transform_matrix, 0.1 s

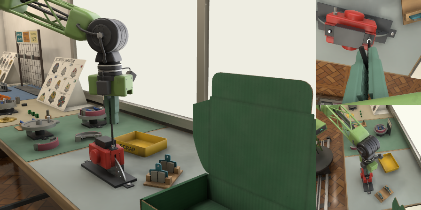R 1032 -86 151, 0 0 -100, 97 -25 0, 4. Base. Camera 1286 -922 395, -15 97 -21, 99 15 -2
matrix: 0.254 0.967 0.003 1.032 0.967 -0.254 -0.005 -0.086 -0.004 0.004 -1.000 0.151; gripper: 0.004
base: 0.000 0.000 0.000

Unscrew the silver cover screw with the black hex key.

matrix: -0.078 0.997 0.001 1.030 0.997 0.078 0.000 -0.086 0.000 0.001 -1.000 0.151; gripper: 0.000
